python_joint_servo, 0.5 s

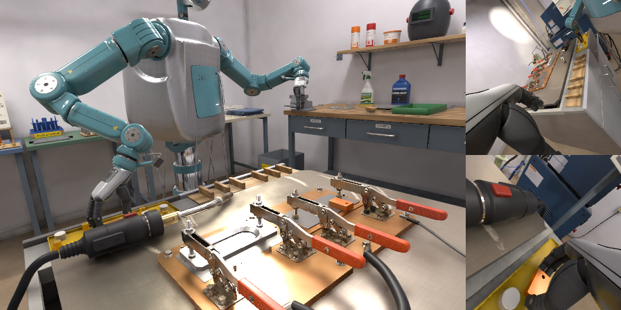R joints -50 42 15 120 8 -88 127, 113 -523 795, 0 1 -100, -33 -94 -1, 42, tips 16 18 124, 21 75 125, 4 76 125. L joints 25 53 -11 102 97 -82 -55, 424 284 1004, 4 -17 -98, -24 96 -18, 96, tips 15 12 123, 21 -106 124, 4 -106 125. Torso joints 368. Base. Camera 670 -1003 1119, -40 88 -24, 92 40 -6
right.servo_j([-0.880, 0.738, 0.260, 2.094, 0.144, -1.532, 2.218])
right.gripper.move(0.042)
right.move_thumb(0.016, 0.018, 0.124)
right.move_index(0.021, 0.075, 0.125)
right.move_middle(0.004, 0.076, 0.125)
left.servo_j([0.444, 0.923, -0.192, 1.784, 1.692, -1.429, -0.961])
left.gripper.move(0.096)
left.move_thumb(0.015, 0.012, 0.123)
left.move_index(0.021, -0.106, 0.124)
left.move_middle(0.004, -0.106, 0.125)
torso.move(0.368)
base.move(0.000, 0.000, 0.000)

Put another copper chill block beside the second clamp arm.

right.servo_j([-0.931, 0.787, 0.341, 2.208, 0.203, -1.613, 2.198])
right.gripper.move(0.027)
right.move_thumb(0.018, 0.045, 0.117)
right.move_index(0.020, 0.056, 0.121)
right.move_middle(0.004, 0.065, 0.122)
left.servo_j([0.444, 0.923, -0.193, 1.781, 1.692, -1.429, -0.962])
